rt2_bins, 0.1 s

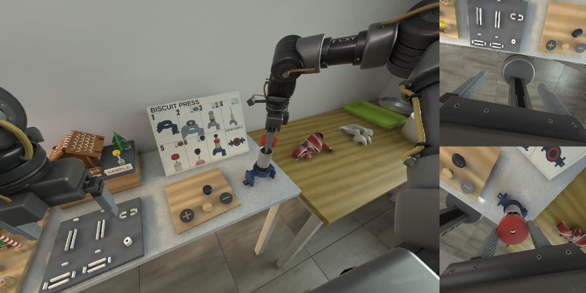R 537 -354 1067, 0 0 -100, 83 -55 0, 59. L 343 174 1154, 0 0 -100, 0 -100 0, 110. Base. Camera 131 -27 1439, 73 -24 -64, -31 -95 0

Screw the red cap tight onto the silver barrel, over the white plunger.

0 127 128 127 128 128 128 128 128 128 128 128 128 128 0 128 128 128
